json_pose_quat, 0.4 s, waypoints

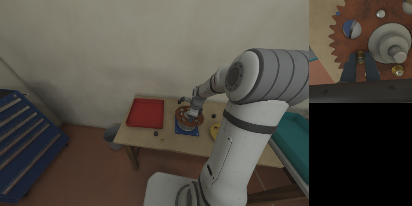R 494 -2 144, 0 0 -100, 96 -27 0, 14. Base. Head 10 42. Camera 6 165 703, 73 13 -67, 18 -98 0
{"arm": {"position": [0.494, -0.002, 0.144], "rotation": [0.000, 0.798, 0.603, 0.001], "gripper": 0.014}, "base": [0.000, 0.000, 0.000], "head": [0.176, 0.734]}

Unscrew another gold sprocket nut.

{"arm": {"position": [0.494, -0.003, 0.144], "rotation": [0.001, 0.421, 0.907, 0.001], "gripper": 0.000}, "head": [0.174, 0.732]}
